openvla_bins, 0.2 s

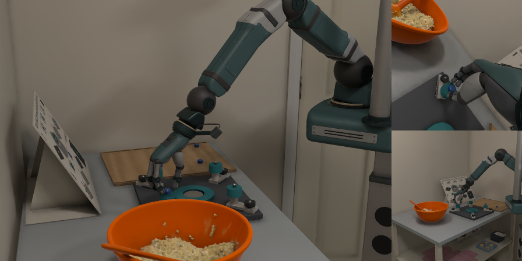R -73 143 1320, 2 96 29, -87 16 -47, 26, tips 15 26 124, 24 67 125, 7 68 126. Base. Camera 606, 0 -96 -28

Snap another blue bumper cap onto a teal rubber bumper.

128 116 125 128 128 128 71 128 128 128 128 128 128 128 128 128 128 128 128
